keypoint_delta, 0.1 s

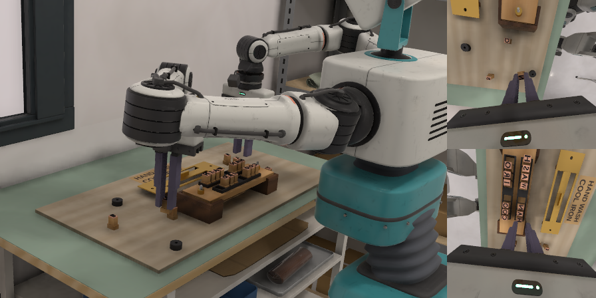R 89 502 1468, 0 100 0, -79 0 61, 22. L -78 518 1150, -1 100 0, 93 1 -36, 15. Base. Camera 615, 3 32 95, 100 -8 0

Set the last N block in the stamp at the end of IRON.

R498501531500499499501499500 L538481555494501501510501501 B500500500
